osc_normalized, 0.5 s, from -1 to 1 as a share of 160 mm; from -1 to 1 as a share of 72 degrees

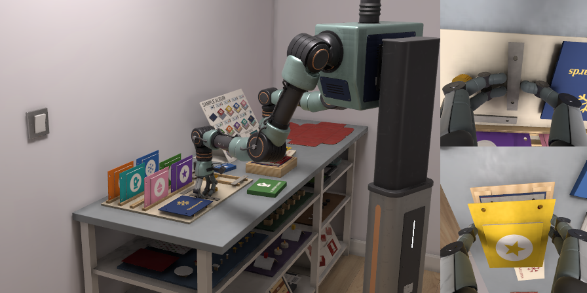R 616 -96 89, 0 -3 -100, 91 42 -1, 115, tips 0 -68 146, 12 63 147, -12 64 147. L 497 319 8, 0 0 -100, -44 90 -1, 21, tips 0 19 129, 12 -18 131, -12 -18 130. Base. Camera -1123 1437 741, 78 -57 -26, -59 -81 0

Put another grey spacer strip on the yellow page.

[-0.001, 0.003, -0.095, 0.000, 0.001, 0.007, -0.58, 0.000, 0.000, 0.000, 0.000, 0.014, -0.002, 0.000, 0.008, -0.005, 0.000, 0.000, 0.000, 0.000, 0.000, 0.000, 0.79, 0.000, -0.032, -0.004, 0.000, 0.034, 0.001, 0.000, 0.031, 0.002, 0.000, 0.000, 0.000]
